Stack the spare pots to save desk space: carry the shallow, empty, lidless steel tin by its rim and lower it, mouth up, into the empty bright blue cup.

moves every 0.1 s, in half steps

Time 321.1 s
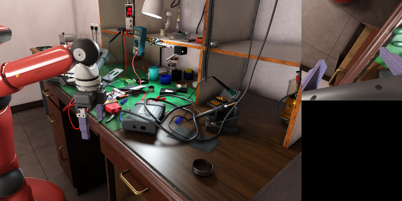C523 R456585400500600500513500599110e377562409

R497498499500500500460
R508496493501500496460
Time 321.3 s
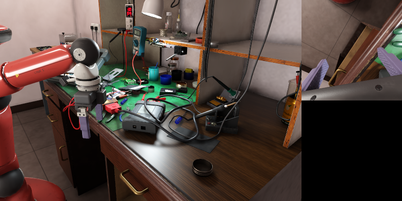C523 R456585400500600500513500599095e377562409

R523492488501498489460
R547484476501496483460
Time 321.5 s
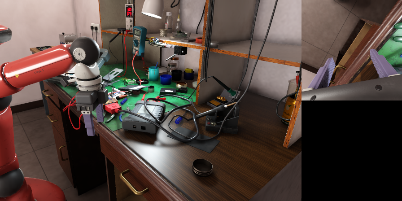C523 R459584398504600500512499599066e378562408

R569476466497496473460
R587472456497494467463
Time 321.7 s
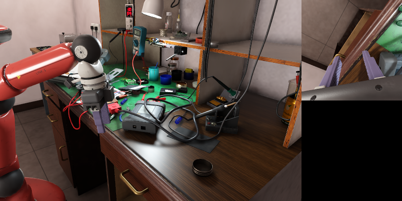C523 R468581394515599499510499599037e381563406

R594468454498494463500
R600472452499494460500
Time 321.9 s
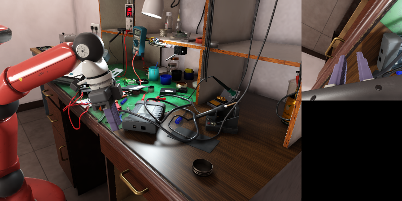C523 R478578389528596500508498600022e386565402

R600478452499494460500
R598486452497492461500
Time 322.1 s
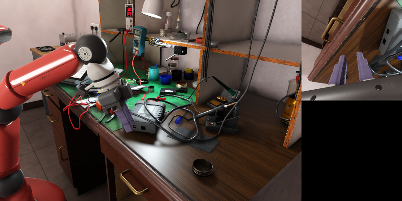C523 R486577386538593500505497600022e390567399

R598494452497492461500
R600502452497494459500
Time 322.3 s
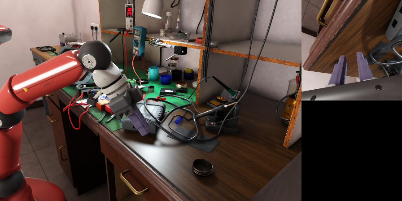C523 R500576380553585501501498600022e393568396

R600508452499494458500
R595512456499494460500
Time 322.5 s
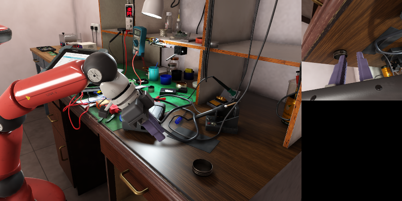C523 R510578375565576502499498600022e395570394

R589516458499494465500
R573512465498496469500
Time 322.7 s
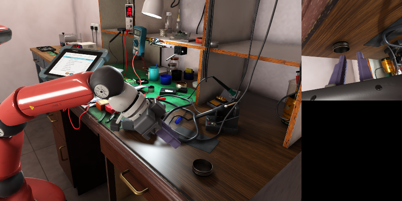C523 R520580370573568503497499600022e398572390

R552508474499496477500
R527502487499498485500
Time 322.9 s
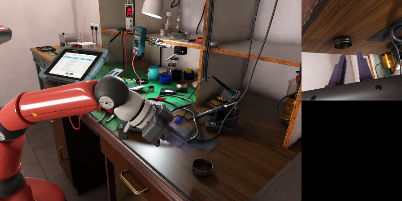C523 R524580368578563504495500600022e399574388

hold
R500498500
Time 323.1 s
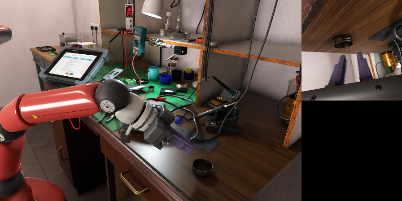C523 R525581368579562504496500600022e399574387

hold
R498500501
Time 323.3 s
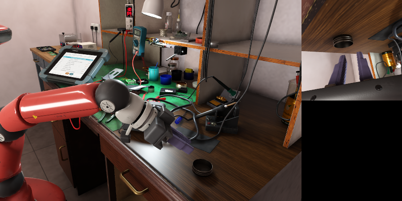C523 R525581368579561504496500600022e400574387

R503506503e503504491
R512516504e509508491
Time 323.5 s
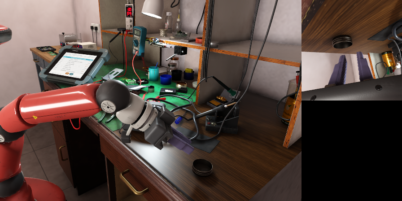C523 R525581368579561504495500600022e399574387

R527530504
R535540505
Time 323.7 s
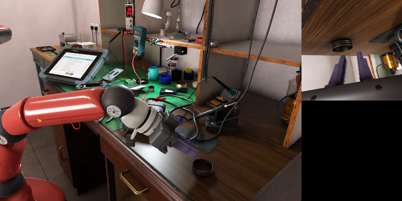C523 R529585368579561504496500600022e401575386

R537540504
R530530503
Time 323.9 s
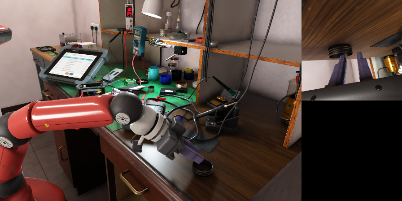C523 R533590369579562504495500600022e404577385

R520518502
R510508499
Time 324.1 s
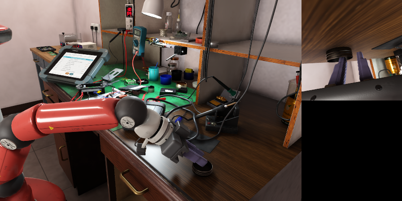C523 R535591369579562504496500600022e406579385

R504502501
hold
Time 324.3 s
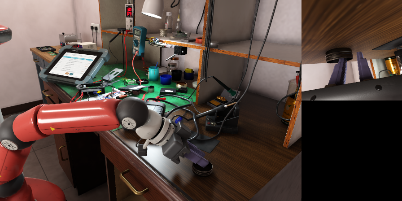C523 R536592369579562504496500600022e407579385

hold
R497498499500500500478
hold
